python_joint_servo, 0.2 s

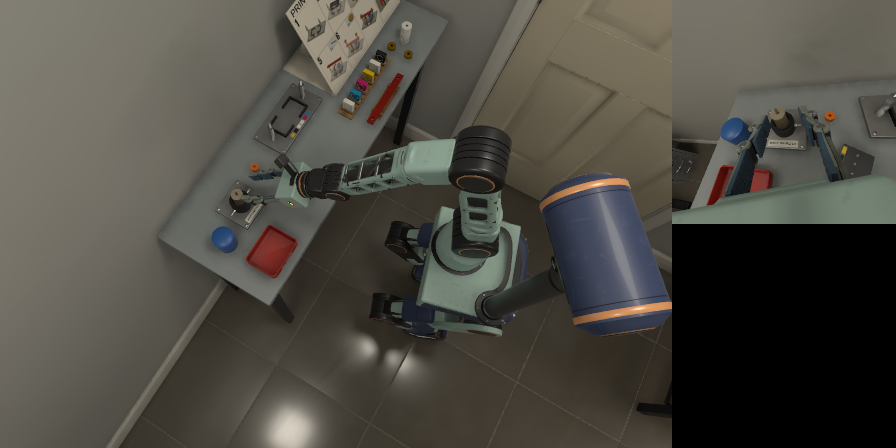R joints -8 10 -8 133 -4 -16 5, 590 9 125, 81 1 -59, 1 -100 -1, 52. Torso joints 242. Base. Camera 265 400 1252, 8 -30 -95, -96 -27 0
arm.servo_j([-0.142, 0.166, -0.134, 2.315, -0.067, -0.274, 0.088])
arm.gripper.move(0.052)
torso.move(0.242)
base.move(0.000, 0.000, 0.000)

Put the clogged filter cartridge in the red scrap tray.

arm.servo_j([-0.147, 0.235, -0.119, 2.289, -0.066, -0.322, 0.093])
